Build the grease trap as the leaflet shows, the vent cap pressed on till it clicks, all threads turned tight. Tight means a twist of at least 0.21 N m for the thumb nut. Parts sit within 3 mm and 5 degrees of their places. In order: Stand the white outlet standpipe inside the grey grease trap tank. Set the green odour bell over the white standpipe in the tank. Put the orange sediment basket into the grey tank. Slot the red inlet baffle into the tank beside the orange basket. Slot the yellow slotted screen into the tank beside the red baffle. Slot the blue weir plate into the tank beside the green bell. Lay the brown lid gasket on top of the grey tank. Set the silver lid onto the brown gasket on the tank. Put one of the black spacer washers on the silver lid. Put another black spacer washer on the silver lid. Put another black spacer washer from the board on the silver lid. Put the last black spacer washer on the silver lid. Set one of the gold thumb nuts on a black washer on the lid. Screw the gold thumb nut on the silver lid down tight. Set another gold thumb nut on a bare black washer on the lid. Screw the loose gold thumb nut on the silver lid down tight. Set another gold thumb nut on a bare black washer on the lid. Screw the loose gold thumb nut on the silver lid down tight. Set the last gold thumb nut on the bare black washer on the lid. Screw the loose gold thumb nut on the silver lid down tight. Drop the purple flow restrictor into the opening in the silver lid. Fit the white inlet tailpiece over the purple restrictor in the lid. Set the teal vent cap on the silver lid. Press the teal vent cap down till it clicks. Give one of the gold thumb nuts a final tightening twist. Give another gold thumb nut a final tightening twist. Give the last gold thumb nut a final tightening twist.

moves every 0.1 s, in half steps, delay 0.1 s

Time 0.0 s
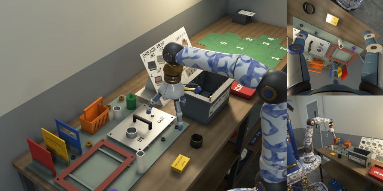C535 R524689485500600500435500424142t500418647i571541647m429541647e589627437

hold
R500494500
R500480500e500482500
R500464500e500464500
R502452501e500456500
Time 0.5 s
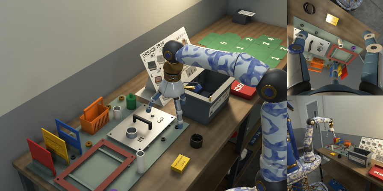C535 R524686485500600500435500424142t500418647i571541647m429541647e589626437

R502450501e500458500
R500454500e500458500
R500460500e500458500
R500472500e500458500
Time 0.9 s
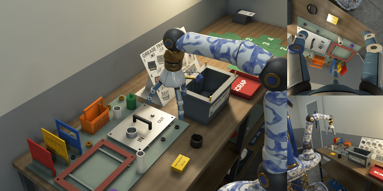C535 R524675485500600500435500424142t500418647i571541647m429541647e589616437

hold
hold
hold
hold
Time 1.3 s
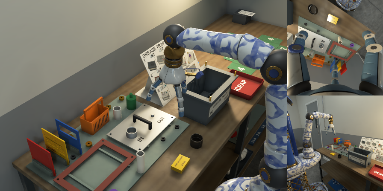C535 R524673485500600500435500424142t500418647i571541647m429541647e589611437

hold
E504500
E523498
E549496
E568495
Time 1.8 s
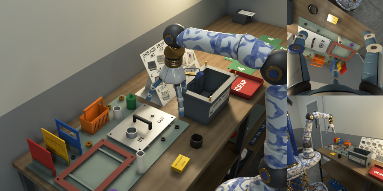C535 R524673485500600500435500424142t500418647i571541647m429541647e589611437

E566495
E545497
hold
hold
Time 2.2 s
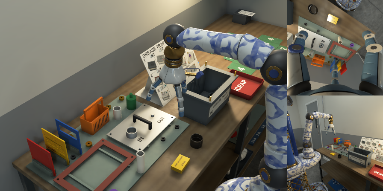C535 R524673485500600500435500424142t500418647i571541647m429541647e589611437

hold
hold
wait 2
R495504486500518500500t500503500i497498500m503499500
R491510472500536500500t500509500i493496500m507496500
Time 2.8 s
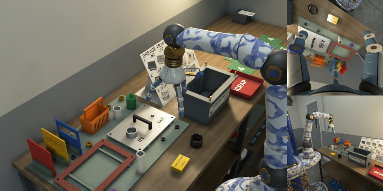C535 R524673485500600500435500424142t500418647i571541647m429541647e589611437

R487514457500552500500t500512500i490494500m510494500
R484518449500566500500t500510500i491495500m509494500
R483520445500572500500t500507500i491495500m509495500
R482520443498572501500t500506500i491495500m509495500
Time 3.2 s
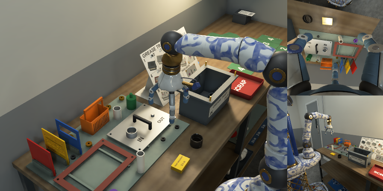C535 R521676477501600500412501453123t500430647i560535647m440535647e589610433

R484520442498572501500t500505500i491495500m509495500
R484520442500574500500t500506500i491495500m509495500
R482520443500574500500t500507500i491495500m509495500
R482520443498574501500t500508500i491494500m509495500
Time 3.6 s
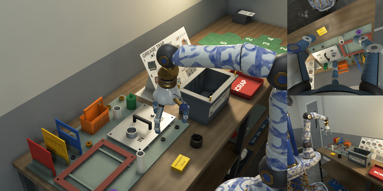C535 R517681464501600500400501506102t500438647i550529647m450529647e590609429

R483520445498572501500t500508500i490494500m510494500
R483518445498572501500t500508500i490494500m510494500
R483518445498572501500t500508500i489494500m510494500
R483518448498568501500t500508500i489494500m511494500
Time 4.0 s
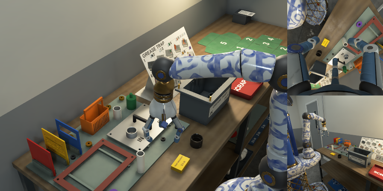C535 R514685452500600500418500557077t500448647i538522647m462522647e590609426

R487514457500554500500t500511500i495497500m506497500
R491510472500538500500t500512499i495497499m505497499
R496506485498522501500t500513499m504498499
Rt500503499i494497498m506496498
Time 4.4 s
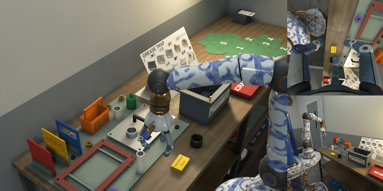C535 R511689443500600500447500585055t500461647i529517647m471517647e588609426

Rt500508498i485491495m515491495
Rt500503501i500500501m500500501
Rt500507499i495497499m505497499
Rt500500501i507504502m493504502 B506494502
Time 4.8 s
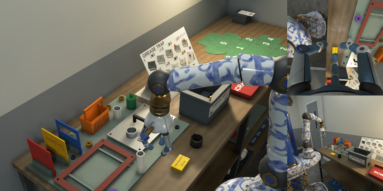C535 R511689442500600500450500587034t500470646i520511644m481511644e589609426

B515485504
R499500506 B526475507
B533469509
B537465510
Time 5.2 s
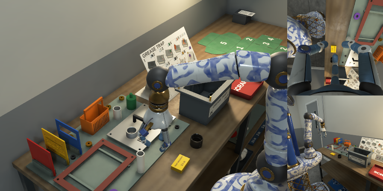C535 R509689449500600500449500586043t500470646i525515646m475514646e588609433

B536465510
B532469509
B524476506
B515485504
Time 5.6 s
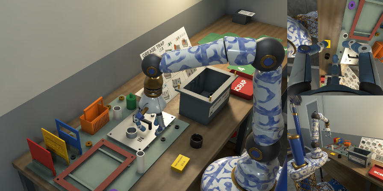C535 R506689468500600499447500585044t500470647i526515646m474515646e585609454

hold
hold
hold
hold
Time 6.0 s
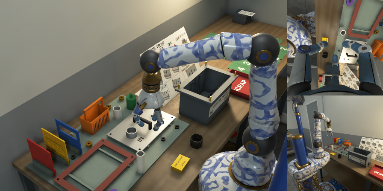C535 R505689471500600500446500584044t500470647i526515646m474515646e584609459

hold
hold
R495514503500518500500
R490530510500536500500
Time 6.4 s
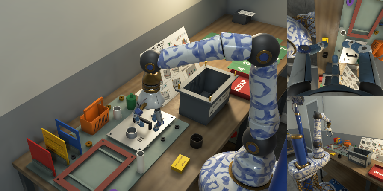C535 R505689471500600500446500584044t500470647i526515646m474515646e584609459

R485546513500552500500
R482554512500564500500
R480558514500570500500
R480558516500570500500
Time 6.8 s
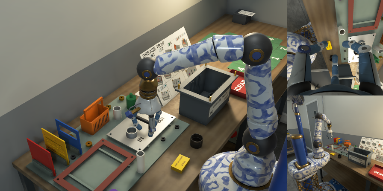C535 R502698474500600500480500598044t500470647i526515646m474515646e579611463

R480560516501574502500
R480560516501572502500
R480560514501568502500
R482562512500562500500
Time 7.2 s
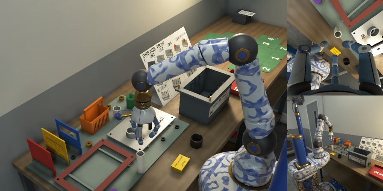C535 R497711477500600500534500594044t500470647i526515646m474515646e570614467

R490558510500540500500
R498548504501516502500
R502528499
hold
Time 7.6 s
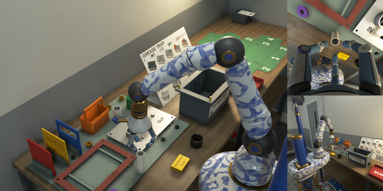C535 R495724479501600500561500580044t500470647i526515646m474515646e563617470

hold
hold
hold
R501518502
R501536502498502501500
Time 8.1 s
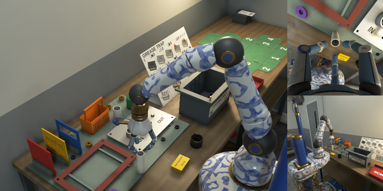C535 R495725479500600500561500579044t500470647i526515646m474515646e563617470

R499540503
R501536502
R500530500
R500526500
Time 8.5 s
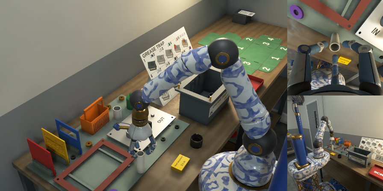C535 R495733479500600500561500579044t500470647i526515646m474515646e559620472

R500514500
hold
hold
Rt500503500i498499500m501499500
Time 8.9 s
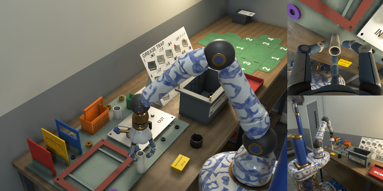C535 R495736479500600500561500579044t500470647i526515646m474515646e557621473

Rt500505500i497498500m503498500
Rt500505500i497498500
Rt500505500i497498500m503498500
Rt500505500i497498500m503498500
Rt500505500i497498500m503498500
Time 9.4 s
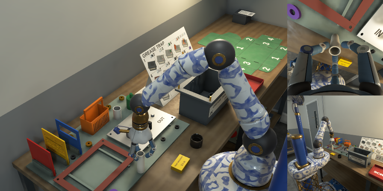C535 R495736479500600500561500579035t500476647i523513646m477513646e557621473

Rt500505500i496498500m503498500
Rt500505500m504498500
Rt500501500i499500500m501500500
Rt500509496i489493495m512494495
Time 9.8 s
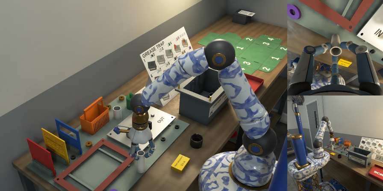C535 R495736479500600500561500579028t500481647i520512647m479512647e557621473

Rt500517490i478487487m522487487
Rt500523487i472484482m528483482
Rt500521488
hold
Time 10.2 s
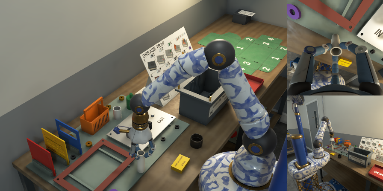C535 R495736479500600500561500579025t500483646i519511646m481511646e557621473

hold
R500482500
R504464502500498500500
R511450512500492500500
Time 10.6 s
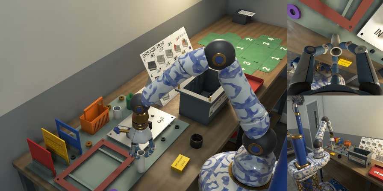C535 R495735479500600500561500579024t500483646i519510646m481511646e558620473

R520444525500486500500
R533438545501476497500
R546436556501468497500
R550434562502466499500
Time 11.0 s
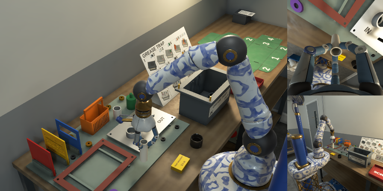C535 R499723485500600500552500585024t500483646i519510646m481511646e566616471

R550434562502466499500
R549436564501464497500
R548436562501464497500
R549436564501464497500i473486483m527484482
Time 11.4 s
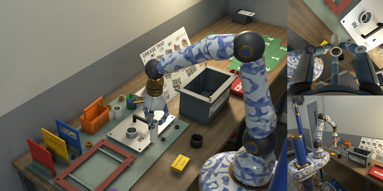C535 R510709498500600500528500596024t500483646i519510646m481511646e578612469

R550436562501464497500
R549442564502464499500
R549450564502466499500
R549464564501464497500
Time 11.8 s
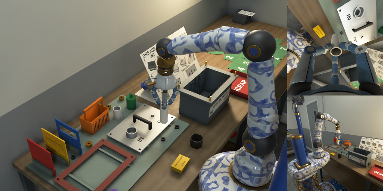C535 R521695512500600501502499600024t500483646i519511646m481511646e584610466

R549476564501464497500
R546490560502466499500
R546498556503468498500
R536498545502474496500
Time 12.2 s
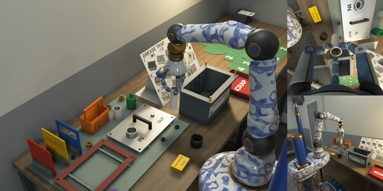C535 R531690525501600501476499597024t500483646i519511646m481511646e586610467

R525500533501482497500
R512500518500490500500
hold
R500498500502500499500t500520489i472487483
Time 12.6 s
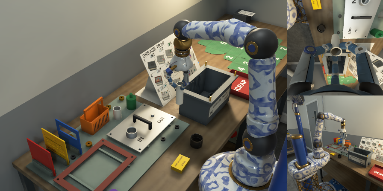C535 R537690533502600501462499592024t500483646i519511646m481511646e587611470

R499500498
hold
hold
hold
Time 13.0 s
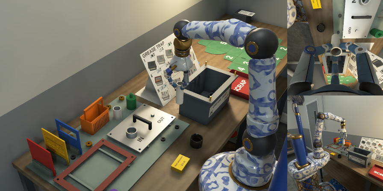C535 R537690533502600502462499592024t500483646i518512646m481511646e587610470

B500496500
B501486499
B502473499
B503464499
B503462499
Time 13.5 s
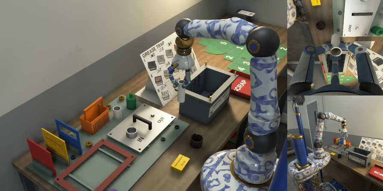C535 R540690538502600502462499593024t500483646i518512646m481511646e590610475

B503467499
B502478499
hold
R498498497500500500500i473485483m528484482
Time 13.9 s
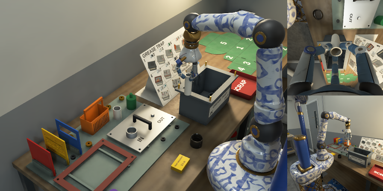C535 R549690550502600502462499593024t500483646i518512646m481511646e597610486

hold
hold
R501500502
hold
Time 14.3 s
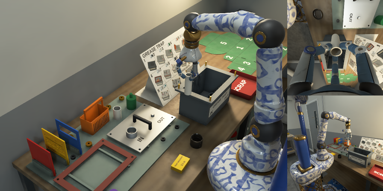C535 R548690550502600502462499593024t500483646i518511646m481511646e597611487

hold
hold
R513500515500492500500
R526500531500482500500
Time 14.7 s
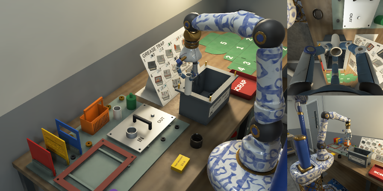C535 R548690550502600502462499593024t500483646i518511646m481511646e597610487

R539500549500474500500
R546500558500468497500
R551500562500464497500
R552500564502464499500
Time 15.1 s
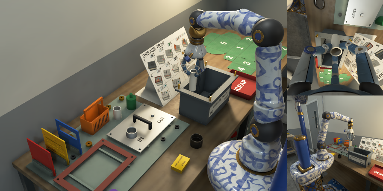C535 R556690559502600502446499584024t500483646i518511646m481511646e598611491

R552500564502464499500
R552500564502464499500
R552500564502464499500
R553500563502464499500t500519490i473486482m528485481
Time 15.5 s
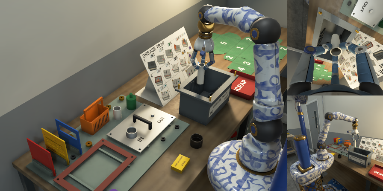C535 R567690573502600503425500567024t500483646i518511646m481511646e599614498

R552500561502464499500
R552500564502464499500
R552500564502464499500
R552500564500464497500
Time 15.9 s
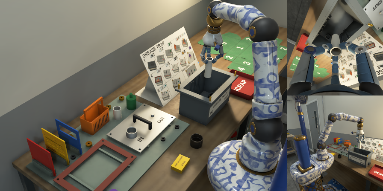C535 R578690587501600503410500544024t500483646i519511645m481511646e601617507

R551500562502464499500
R548504559502466499500
R535520539502478499500
R515534519502490499500
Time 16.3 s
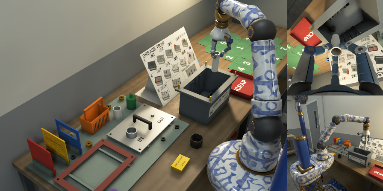C535 R590690600501600503402500519024t500483646i519511645m481511646e604623518

R505524507502496499500
R501508502
hold
hold
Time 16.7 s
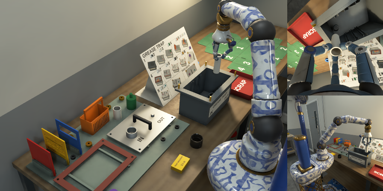C535 R592695603501600504401501514024t500483646i519511645m481511645e605625521

hold
hold
R498520501
R497542502499500498500
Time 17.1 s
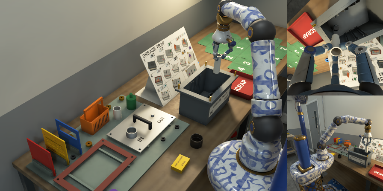C535 R592696603501600504401501514024t500483646i519511645m481511645e605625520

R497556502
R498562501497500500500
R500560500
R500560500
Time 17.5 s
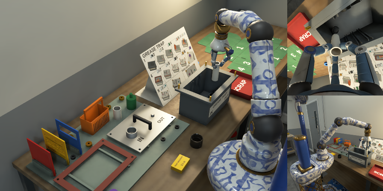C535 R591708603502600502401502514024t500483646i519511645m481511645e604627523

R499562498
R500560500
R502558499
R502554499e508512514
